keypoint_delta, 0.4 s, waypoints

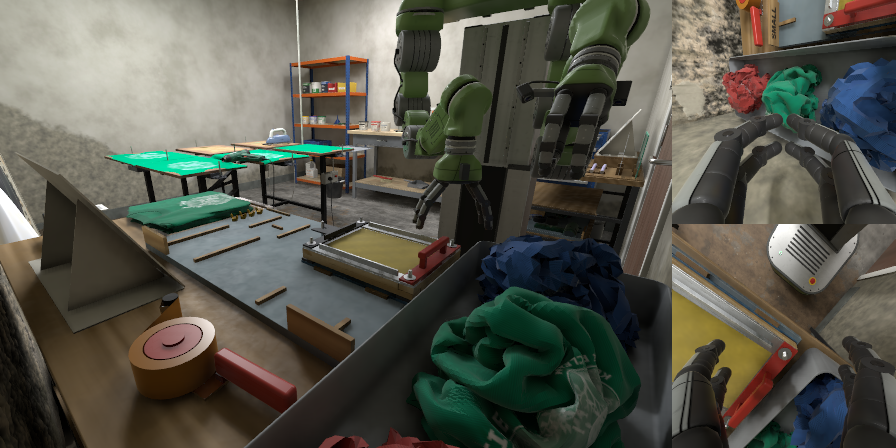R 256 240 688, 0 100 0, 100 0 -4, 126, tips 18 -74 146, 18 73 146, -18 74 147, -18 -73 147. L 308 75 448, -42 77 -49, 50 64 58, 3, tips 18 10 147, 18 -9 147, -18 -9 147, -18 9 147. Base. Camera 356, 0 33 94, 100 1 0

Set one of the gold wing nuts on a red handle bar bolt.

R451500522532500492470500511t500517500i500479500m500480500r500520500 L500500500502503502498497497t500500499i500500500m500500500r500501500 B500500500
